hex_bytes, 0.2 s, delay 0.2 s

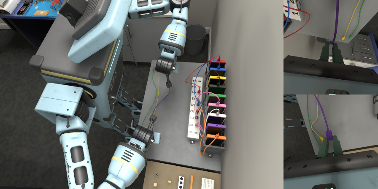R -100 917 259, 6 97 25, 98 -1 -19, 14. L 15 869 617, 10 86 50, -98 0 20, 11. Base. Camera 1025, -14 87 48, 99 16 0

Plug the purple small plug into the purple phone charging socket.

8968878538028F07FEFF39A07046897F996A800FFF800800800
